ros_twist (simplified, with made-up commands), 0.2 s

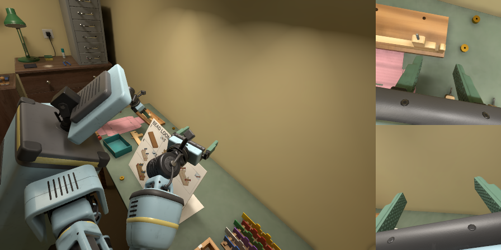R 505 -313 383, 94 35 -7, 34 -94 -3, 110. L 589 305 123, 56 2 -83, 2 -100 -1, 50. Base. Camera 124 -678 770, 55 63 -55, 80 -59 11

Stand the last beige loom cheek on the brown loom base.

right_twist: {linear: {x: 0.000, y: 0.000, z: 0.000}, angular: {x: 0.00, y: 0.00, z: 0.00}}
right_gripper: {position: 0.110}
left_twist: {linear: {x: -0.036, y: -0.174, z: -0.023}, angular: {x: 0.03, y: 1.10, z: -0.04}}
left_gripper: {position: 0.050}
cmd_vel: {linear: {x: 0.000, y: 0.000}, angular: {z: 0.00}}
